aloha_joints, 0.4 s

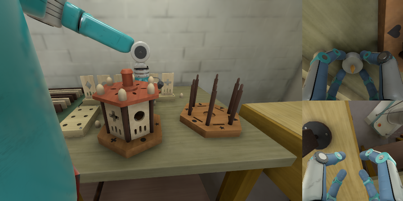R joints 81 74 -59 117 102 -97 -25, 421 -284 235, -1 -1 -100, 5 100 -1, 39, tips 0 -26 123, 26 0 123, 0 26 123, -26 0 123. L joints 54 87 -74 107 86 -64 92, 411 457 21, 1 0 -100, -53 -85 -1, 42, tips 0 27 123, 26 0 124, 0 -28 123, -28 0 123. Torso joints 428. Base. Head 52 24. Camera 155 72 255, 56 72 -42, 78 -62 -2
[0.936, 1.524, -1.293, 1.867, 1.496, -1.108, 1.597, 0.33, 0.000, 0.027, 0.123, 0.026, 0.000, 0.124, 0.000, -0.028, 0.123, -0.028, 0.000, 0.123, 1.406, 1.299, -1.031, 2.046, 1.789, -1.693, -0.438, 0.31, 0.000, -0.026, 0.123, 0.026, 0.000, 0.123, 0.000, 0.026, 0.123, -0.026, 0.000, 0.123, 0.428, 0.000, 0.000, 0.000, 0.902, 0.422]

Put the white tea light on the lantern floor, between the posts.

[0.936, 1.525, -1.293, 1.867, 1.496, -1.108, 1.597, 0.15, 0.000, 0.019, 0.123, 0.022, 0.000, 0.124, 0.000, -0.021, 0.123, -0.025, 0.000, 0.123, 1.406, 1.298, -1.032, 2.046, 1.788, -1.693, -0.438, 0.31, 0.000, -0.026, 0.123, 0.026, 0.000, 0.123, 0.000, 0.026, 0.123, -0.026, 0.000, 0.123, 0.428, 0.000, 0.000, 0.001, 0.902, 0.422]
